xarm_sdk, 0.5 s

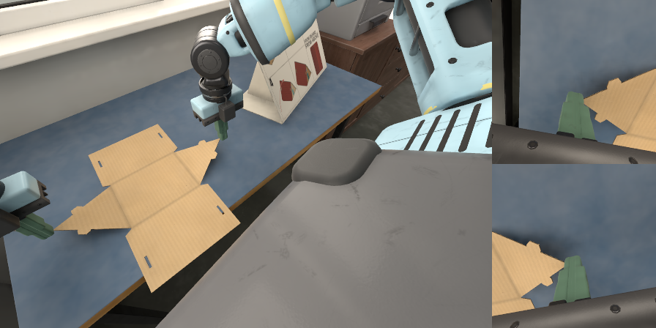R 508 -307 48, 0 -1 -100, -15 -99 1, 0. L 567 99 48, -1 1 -100, -13 -99 -1, 0. Base. Camera 193 -55 429, 42 -46 -79, -74 -67 0
right.set_servo_cartesian([507.8, -307.4, 47.8, 179.6, 0.1, -8.4])
right.set_gripper_position(0)
left.set_servo_cartesian([566.9, 98.9, 48.3, -179.4, 0.6, -7.7])
left.set_gripper_position(0)
base.move(0.0, 0.0, 0.0)

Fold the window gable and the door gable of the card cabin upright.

right.set_servo_cartesian([506.7, -317.6, 21.5, 180.0, 0.1, -8.3])
left.set_servo_cartesian([567.1, 108.6, 21.2, -179.7, 0.6, -7.8])
left.set_gripper_position(8)
base.move(0.2, 0.0, 0.0)
